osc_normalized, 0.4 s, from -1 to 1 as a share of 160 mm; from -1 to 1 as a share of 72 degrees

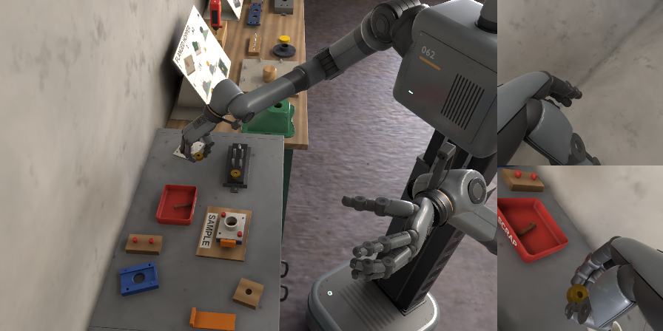R 538 -444 974, 0 -1 -100, 98 -19 0, 21, tips 17 26 123, 25 64 124, 6 64 124, -14 42 57. L 553 189 1357, 83 -55 -7, -55 -82 -13, 96, tips 17 13 122, 29 -106 123, 6 -107 125, -18 -107 121. Base. Camera 902 435 1890, -37 -59 -71, -86 52 1

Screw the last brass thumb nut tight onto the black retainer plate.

[-0.421, -0.059, 0.116, 0.000, 0.000, 0.000, 0.86, 0.000, 0.000, 0.000, 0.000, 0.000, 0.000, 0.000, 0.000, 0.000, 0.000, 0.000, 0.000, 0.000, 0.000, 0.000, 0.000, 0.000, 0.000, -1.00, 0.000, 0.000, 0.000, 0.000, 0.000, 0.000, 0.000, 0.000, 0.000, 0.000, 0.000, 0.000, 0.000, 0.000, 0.000]
